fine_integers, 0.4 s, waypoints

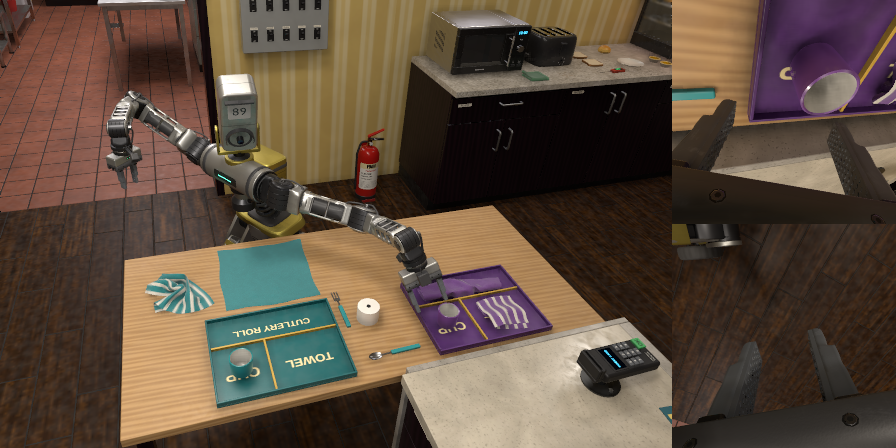R 345 -241 183, 0 0 -100, 99 16 0, 40. L 51 842 111, -7 48 -87, -79 50 34, 77. Base. Camera 1103 1322 1178, -63 -51 -58, -65 76 4
34484,-24105,18265,20355,23878,-9,3988,5105,84223,11078,-13118,25792,7176,7670,0,0,0

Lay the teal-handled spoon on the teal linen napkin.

34488,-24103,18265,20355,23879,-8,3988,7482,83438,11656,-9055,28588,7739,7270,12,1,4
